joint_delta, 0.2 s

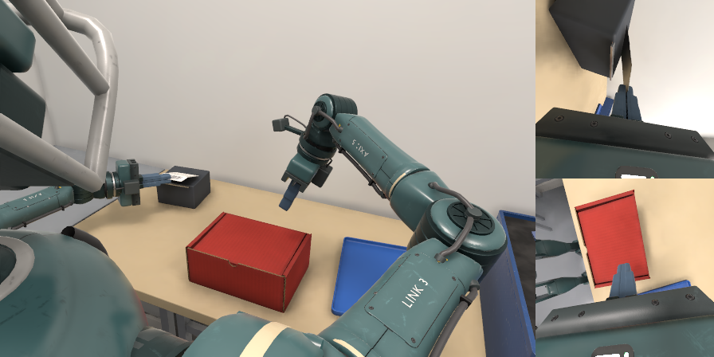R joints 94 25 -79 71 -76 87 -41, 551 -62 184, 0 38 -93, 100 0 0, 0. L joints 44 53 -44 70 -34 30 10, 663 320 108, 79 -61 -10, 13 1 99, 0. Torso joints 386. Base. Camera -77 -280 561, 83 34 -44, 39 -92 2

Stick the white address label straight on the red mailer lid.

R500500500500500500500500 L525554447627475415587499 B500500500
